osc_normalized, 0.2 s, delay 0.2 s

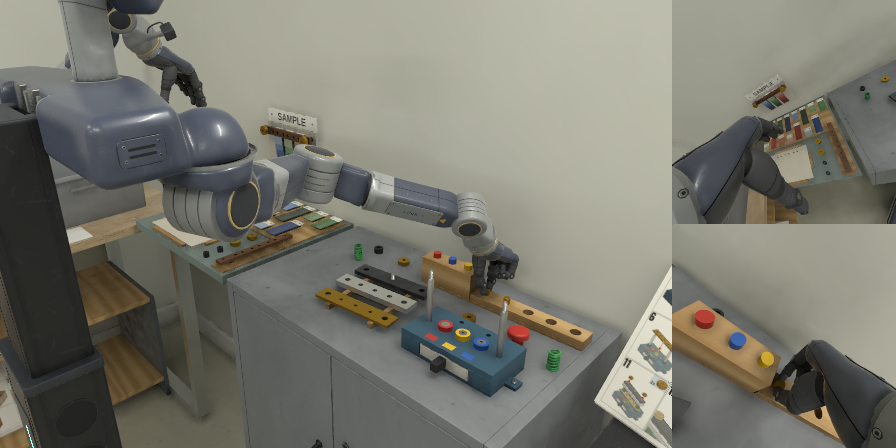R 682 -266 940, 0 0 -100, 100 1 0, 1, tips 15 35 124, 16 58 125, 6 44 67, -10 40 59, -21 40 53. L 323 331 1303, 0 -1 -100, -97 -26 0, 96, tips 15 12 123, 21 -106 124, 4 -106 125, -13 -107 122, -28 -104 102. Base. Camera -254 -840 1555, 60 69 -40, 74 -67 -2

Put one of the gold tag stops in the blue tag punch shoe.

[-0.071, -0.019, 0.053, -0.001, 0.001, 0.144, 1.00, 0.000, 0.000, 0.000, 0.000, 0.000, 0.000, 0.000, 0.001, -0.011, 0.000, 0.005, -0.007, 0.000, 0.000, 0.000, 0.000, 0.000, 0.000, 0.000, 0.000, 0.000, -1.00, 0.000, 0.000, 0.000, 0.000, 0.000, 0.000, 0.000, 0.000, 0.000, 0.000, 0.000, 0.000, 0.000, 0.000, 0.000, 0.000, 0.000, 0.000]
